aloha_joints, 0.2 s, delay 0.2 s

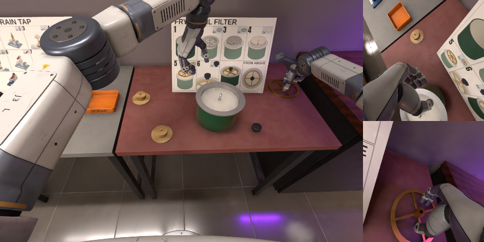R joints 81 44 -94 47 65 -46 45, 745 -486 24, 4 -2 -100, 88 -47 4, 44, tips 15 17 125, 24 76 125, 6 77 126, -10 40 66, -22 39 59. L joints 97 -5 -85 41 88 -101 142, 653 -61 196, 6 -54 -84, 8 -84 54, 38, tips 15 -20 125, 21 -73 125, 4 -73 125, -12 -74 122, -28 -75 109. Torso joints 606. Base. Head 0 51. Camera 126 0 531, 62 0 -78, 0 -100 0
[1.696, -0.096, -1.484, 0.721, 1.541, -1.767, 2.483, 0.39, 0.015, -0.020, 0.125, 0.021, -0.073, 0.125, 0.004, -0.073, 0.125, -0.012, -0.074, 0.122, -0.028, -0.075, 0.109, 1.409, 0.764, -1.646, 0.826, 1.132, -0.804, 0.793, 0.46, 0.015, 0.017, 0.125, 0.024, 0.076, 0.125, 0.006, 0.077, 0.126, -0.010, 0.040, 0.066, -0.022, 0.039, 0.059, 0.606, 0.000, 0.000, 0.000, 0.001, 0.899]

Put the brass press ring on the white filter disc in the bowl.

[1.696, -0.096, -1.484, 0.720, 1.541, -1.767, 2.483, 0.39, 0.015, -0.020, 0.125, 0.021, -0.074, 0.125, 0.004, -0.074, 0.125, -0.012, -0.074, 0.122, -0.028, -0.076, 0.109, 1.405, 0.762, -1.646, 0.824, 1.130, -0.801, 0.796, 0.41, 0.015, 0.024, 0.124, 0.024, 0.070, 0.125, 0.006, 0.070, 0.125, -0.010, 0.040, 0.066, -0.021, 0.039, 0.060, 0.606, 0.000, 0.000, 0.000, 0.001, 0.898]
